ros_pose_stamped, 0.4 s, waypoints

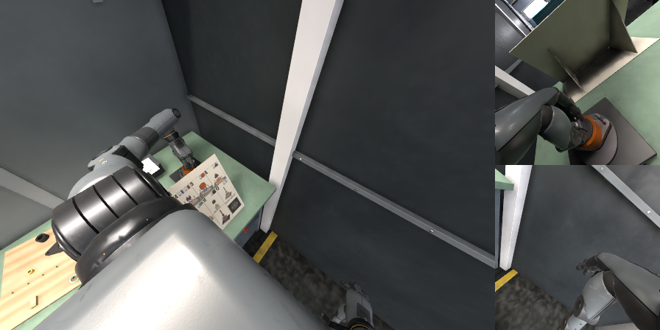R 294 -197 834, 1 1 -100, 100 0 1, 96, tips 17 -13 122, 29 106 123, 6 107 125, -18 107 121. L 306 619 896, 0 0 -100, -2 100 0, 15, tips 17 -31 123, 25 -63 125, 6 -63 124, -13 -42 57. Base. Head 40 52. Camera 108 49 1544, 48 40 -78, 64 -77 0
right_pose: {position: {x: 0.2935, y: -0.1969, z: 0.8341}, orientation: {x: 0.707, y: 0.707, z: 0.005, w: 0.000}}
right_gripper: {position: 0.0960}
right_thumb: {thumb_x: 0.0168, thumb_y: -0.0128, thumb_z: 0.1219}
right_index: {index_x: 0.0291, index_y: 0.1060, index_z: 0.1235}
right_middle: {middle_x: 0.0056, middle_y: 0.1070, middle_z: 0.1246}
right_ring: {ring_x: -0.0180, ring_y: 0.1068, ring_z: 0.1211}
left_pose: {position: {x: 0.3064, y: 0.6193, z: 0.8964}, orientation: {x: 0.008, y: -1.000, z: 0.000, w: 0.002}}
left_gripper: {position: 0.0149}
left_thumb: {thumb_x: 0.0168, thumb_y: -0.0313, thumb_z: 0.1235}
left_index: {index_x: 0.0249, index_y: -0.0628, index_z: 0.1248}
left_middle: {middle_x: 0.0056, middle_y: -0.0627, middle_z: 0.1243}
left_ring: {ring_x: -0.0135, ring_y: -0.0419, ring_z: 0.0568}
base: {forward: 0.0000, left: 0.0000, turn_left: 0.000}
head: {pan: 0.698, tilt: 0.900}

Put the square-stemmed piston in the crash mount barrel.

right_pose: {position: {x: 0.2935, y: -0.1970, z: 0.8341}, orientation: {x: 0.707, y: 0.707, z: 0.005, w: 0.000}}
right_thumb: {thumb_x: 0.0168, thumb_y: -0.0127, thumb_z: 0.1219}
right_index: {index_x: 0.0291, index_y: 0.1059, index_z: 0.1235}
left_pose: {position: {x: 0.3064, y: 0.6184, z: 0.8919}, orientation: {x: 0.008, y: -1.000, z: -0.001, w: 0.002}}
left_gripper: {position: 0.0003}
left_thumb: {thumb_x: 0.0187, thumb_y: -0.0472, thumb_z: 0.1186}
left_index: {index_x: 0.0239, index_y: -0.0538, index_z: 0.1220}
left_middle: {middle_x: 0.0056, middle_y: -0.0551, middle_z: 0.1214}
left_ring: {ring_x: -0.0132, ring_y: -0.0411, ring_z: 0.0573}
